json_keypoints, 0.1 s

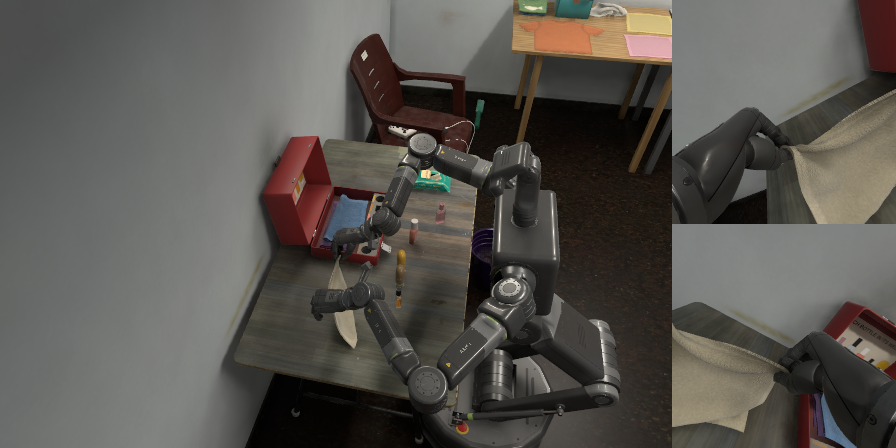R 573 9 893, 24 17 -96, 97 -4 24, 0, tips 17 41 125, 22 54 126, 4 47 125, -13 47 122, -27 49 110. L 574 212 894, 24 -17 -96, -97 -4 -24, 0, tips 15 -40 125, 21 -51 126, 9 -51 126, -13 -47 122, -28 -49 109. Base. Camera 248 1167 2257, 19 -68 -71, -97 -23 -4
{"right": {"points": [544.5, -11.6, 1008.2, 563.4, 9.1, 891.1, 582.8, 8.3, 895.8], "thumb": [17.4, 41.3, 124.9], "index": [21.9, 53.9, 126.4], "middle": [3.9, 46.8, 125.3], "ring": [-12.9, 46.5, 121.6], "little": [-27.1, 49.4, 109.5]}, "left": {"points": [545.1, 232.3, 1008.9, 564.3, 211.8, 891.8, 583.7, 212.5, 896.5], "thumb": [15.5, -40.1, 125.3], "index": [21.5, -51.0, 125.9], "middle": [8.5, -51.0, 125.8], "ring": [-12.6, -47.0, 121.8], "little": [-27.8, -48.5, 109.3]}, "base": [0.0, 0.0, 0.000]}

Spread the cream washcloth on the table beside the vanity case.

{"right": {"points": [554.7, -10.3, 994.6, 575.7, 9.8, 877.8, 595.1, 8.9, 882.8], "thumb": [22.1, 85.6, 96.9], "index": [19.2, 27.1, 113.0], "middle": [5.4, 34.4, 117.4], "little": [-27.1, 49.9, 109.5]}, "left": {"points": [555.5, 233.3, 995.0, 576.5, 212.5, 878.2, 596.1, 213.2, 883.4], "thumb": [21.4, -85.6, 97.6], "index": [18.1, -23.9, 112.1], "middle": [4.8, -39.0, 119.0], "ring": [-12.6, -46.9, 121.8]}}
